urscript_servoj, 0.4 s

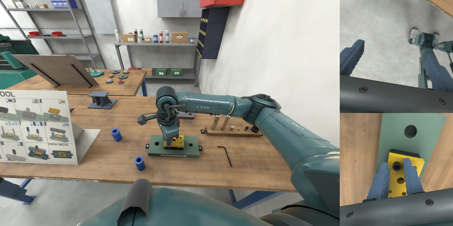R joints 74 28 -78 112 -102 99 161, 388 -68 74, 0 1 -100, 99 17 0, 23. L joints 102 101 -94 134 -87 97 -146, 272 389 134, 0 0 -100, 0 -100 0, 97. Torso joints 419. Base. Head -13 41. Camera 111 -18 475, 73 -16 -66, -22 -98 0
servoj([1.2837, 0.4961, -1.3553, 1.9495, -1.7733, 1.7258, 2.8127]) # right
rq_move(202) # right
servoj([1.7825, 1.7547, -1.6486, 2.3402, -1.5106, 1.6942, -2.5519]) # left
rq_move(30) # left
set_torso([0.419])
set_base([0.000, 0.000, 0.0000])
set_head([-0.2192, 0.7211])

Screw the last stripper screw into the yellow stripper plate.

servoj([1.3113, 0.5101, -1.3314, 1.9635, -1.7341, 1.7514, 2.7790]) # right
set_head([-0.2181, 0.7212])
